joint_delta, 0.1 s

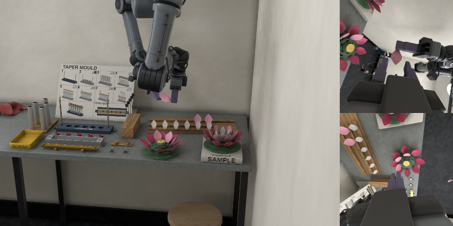R joints -15 15 -73 113 32 -84 50, 90 61 250, -6 20 -98, -17 -97 -19, 3. L joints -44 52 -43 100 -8 41 81, 30 126 263, 34 -92 -20, 8 -18 98, 46. Torso joints 747. Base. Camera -158 -1797 898, 11 93 -36, 99 -12 1

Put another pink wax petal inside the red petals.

R501508478503575506590497 B500500500
